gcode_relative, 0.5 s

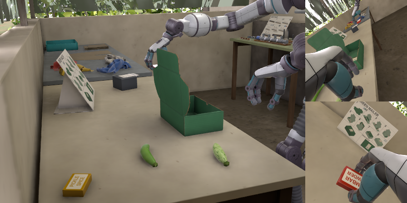R 639 -583 929, -2 -2 -100, 100 -3 -2, 52, tips 22 22 153, 30 95 155, 6 96 154. L 559 304 938, 5 -16 -99, -33 93 -17, 34, tips 21 -30 153, 30 -85 154, 6 -85 155. Base. Camera 1290 1265 1285, -30 -91 -28, -95 32 -3

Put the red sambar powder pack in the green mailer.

T1 G91 G1 X15.3 Y130.8 Z-0.3 A-0.2 B0.7 C21.8 S37.8
T2 G91 G1 X0.0 Y0.0 Z0.0 A0.0 B0.0 C0.0 S34.8
